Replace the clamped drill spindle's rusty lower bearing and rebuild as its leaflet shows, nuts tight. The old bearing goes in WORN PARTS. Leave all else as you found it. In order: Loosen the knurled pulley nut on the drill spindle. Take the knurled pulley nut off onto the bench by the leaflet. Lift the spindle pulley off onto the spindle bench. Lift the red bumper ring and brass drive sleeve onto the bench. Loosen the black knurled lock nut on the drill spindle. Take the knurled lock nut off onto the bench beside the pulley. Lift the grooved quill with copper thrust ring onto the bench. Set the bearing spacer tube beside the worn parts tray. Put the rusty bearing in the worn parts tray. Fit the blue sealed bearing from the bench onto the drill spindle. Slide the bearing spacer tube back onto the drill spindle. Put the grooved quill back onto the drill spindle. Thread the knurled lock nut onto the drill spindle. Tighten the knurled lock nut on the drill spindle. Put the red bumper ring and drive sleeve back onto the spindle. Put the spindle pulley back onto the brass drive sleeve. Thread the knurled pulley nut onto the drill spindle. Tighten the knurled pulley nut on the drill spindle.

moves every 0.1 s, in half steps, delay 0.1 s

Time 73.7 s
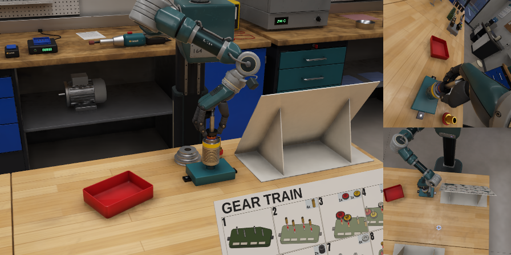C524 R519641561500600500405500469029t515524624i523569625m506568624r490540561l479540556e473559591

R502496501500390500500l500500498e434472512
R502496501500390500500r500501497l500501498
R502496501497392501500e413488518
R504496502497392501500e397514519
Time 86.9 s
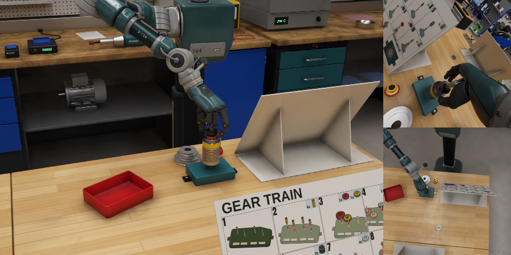C524 R519640561499600500581501441049t515515625i524579626m506578625r490540566l478540559e432552603

R502500501499568497500e496542485
R502498501498576499500
R504496502498588499500
R505498503500602500500e573496469
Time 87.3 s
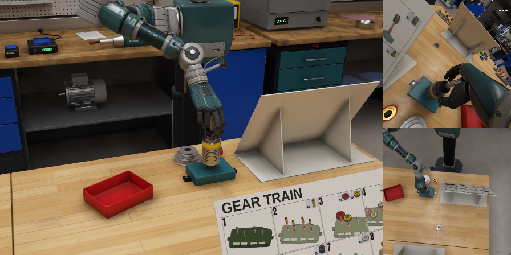C524 R518640561500600500540500408049t515515625i524579626m506578625r490540566l478540559e433558601

R504500502500610500500
R503500504500610500500e599496470
R500502504500610500500
R500500504502610501500e590514479
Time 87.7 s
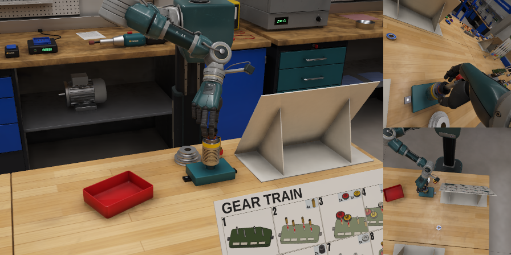C524 R519640561501600500461500408049t515515625i524579626m506578625r490540566l478540559e451557594

R500502504502612501500
R502500505502612501500t500503500i500497500m500498500e572524488
R502502505503610499500t500508500i500491500m500492500e565518494
R502500505503604499500t500513500i500487500m500488500e555512498
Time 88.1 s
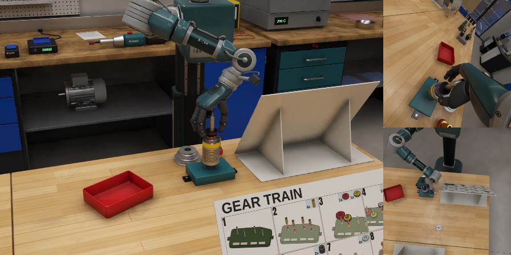C524 R519640561500600499405500468047t515516625i524577626m506577625r490540566l478540559e468561590

R503498504502568501500t500503499i500498499m500499499
R501498503500526500500t501508498i500497499m500498499r500500499l501500499
Rt502513496i499495498m500496498r500500497l501500497
Rt502517496i499492498m500492498
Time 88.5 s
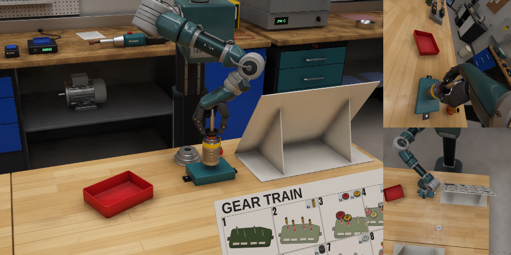C524 R519640561500600500400500509033t515522624i524570625m506571625r490540565l479540559e475563590

R501500503500494500500r500500497
R501500503500458500500t501517496i499493499m500495499r500500497l501500498
R501498503499416502500l501501498e474472507
R501498503499394502500r500500497l500501498
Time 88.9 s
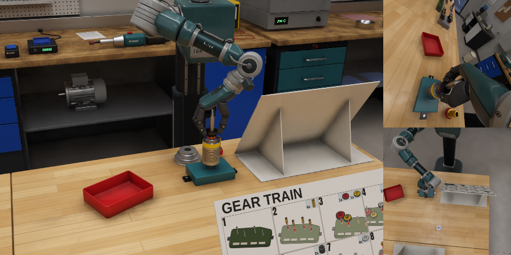C524 R519640561500600500401500487029t515524624i524569625m506568624r490540562l479540556e473562590

R502498501499390502500i499492498r500501497l500500498e446468511
R500498500499390502500
R502498501499390502500r500501497l500501498e417482515
R502498501500390500500
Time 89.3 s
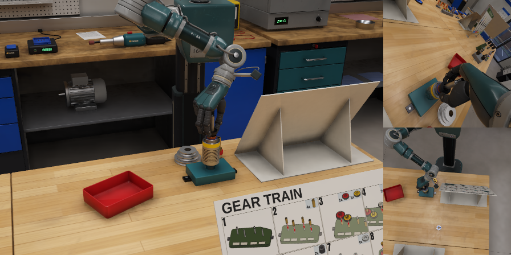C524 R519640561500600500442500418029t516524624i523569625m506568625r490541559l479540553e462555593

R502496501500390500500e404498524
R502496501500390500500t500516496r500501499l500501499e394520526
R502498501499390502500
R502498501498402499500
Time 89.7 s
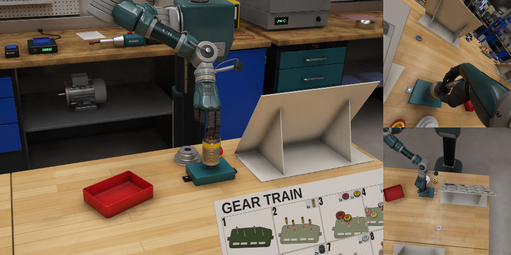C524 R519640561499600501521501402029t516524624i524569625m506568625r490541557l478542552e442556598

R501498503498418499500r499501499
R501498503500426500500
R501498503500432500500
R502498501501440498500m500493498r500501500
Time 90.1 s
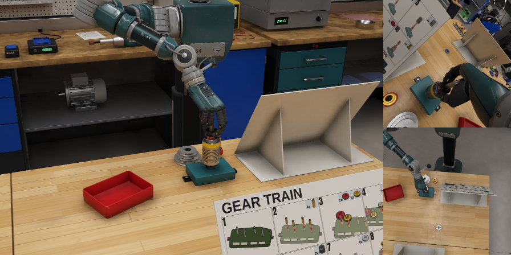C524 R519640561499600500574501433029t515525624i524569625m506569625r490542556l478542551e430558602

R502498501501444498500e479546498
R502498501500442500500e474576494
R502498501500436500500e483592489
R502498501500428500500e498594486
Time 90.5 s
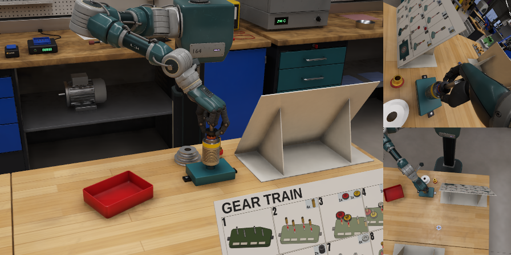C524 R519640561500600500596501470029t515525624i524569625m506569625r490543556l478542551e426567602

R502498501500420500500e519586480
R502500501499408502500
R503500504499396502500
R503500504499390502500
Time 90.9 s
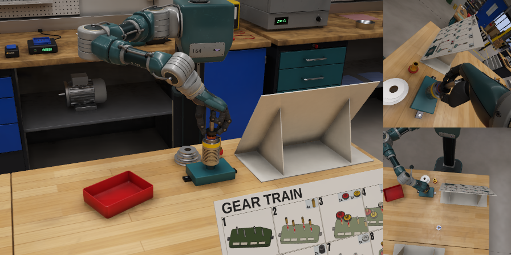C524 R519640561500600500594500533029t516525624i524569625m506569625r490543556l478542551e430584598

R503498504499388502500e601508462
R503500504499388502500
R502500505498390504500e607482472
R502498505500390504500
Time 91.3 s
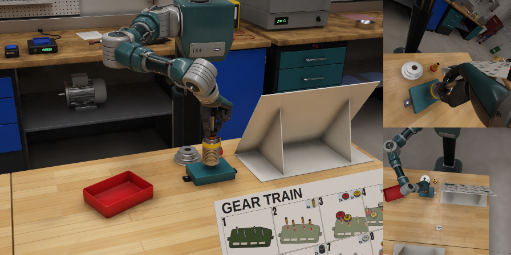C524 R519640561502600500539499592029t515524624i524569625m506568625r490543556l478542551e449587590

R502498505498388504500e594474490
R502498505498388504500e581452497
R502498505497400505500t499511498i500495499m500496499e566452501
R502498505497436505500t500503500i500499500m500499500
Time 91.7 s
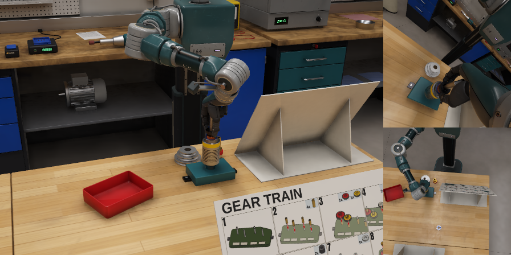C524 R519640561502600501459500591029t516524624i524568625m506568625r490543556l478542551e468580587

R501498503498472504500t499500500i500501500m500501500
Rt499499500i499501500m500502500
Rt499499500i500502500m500503500
Rt500498500i500503500m500503500
